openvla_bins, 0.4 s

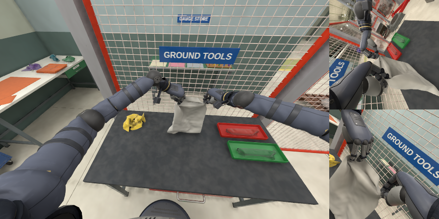R 244 -44 649, -13 42 90, -33 -87 36, 0, tips 13 46 122, 18 56 125, 4 54 125, -13 50 122, -28 51 109. L 78 -50 657, 12 40 91, -99 -1 14, 0, tips 16 -50 120, 29 -52 125, 5 -56 127, -12 -48 122, -27 -50 109. Base. Head 5 45. Camera 1609, 0 -71 -71

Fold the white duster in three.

125 164 121 119 127 123 0 128 128 128 128 128 128 128 128 128 128 128 128 128 128 128 126 164 121 119 127 131 0 128 128 128 128 128 128 128 128 128 128 128 128 128 128 128 128 128 128 128 128
